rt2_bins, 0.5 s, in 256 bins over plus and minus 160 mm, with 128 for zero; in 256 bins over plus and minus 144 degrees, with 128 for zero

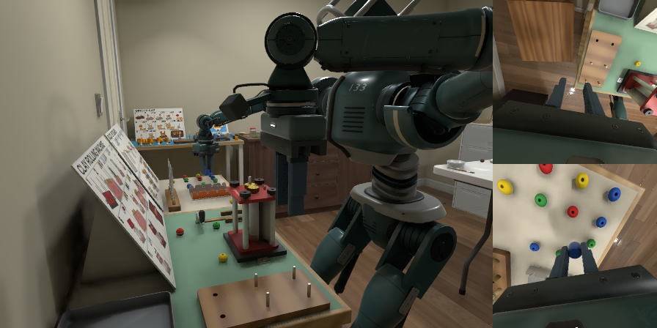R 411 -538 57, 0 -1 -100, -85 -53 0, 23. L 454 370 227, 0 0 -100, -2 -100 0, 33. Base. Camera 633 746 372, -29 -93 -22, -95 30 -1

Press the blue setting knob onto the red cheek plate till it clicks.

0 123 218 157 128 128 138 255 128 128 128 128 128 128 178 128 128 128
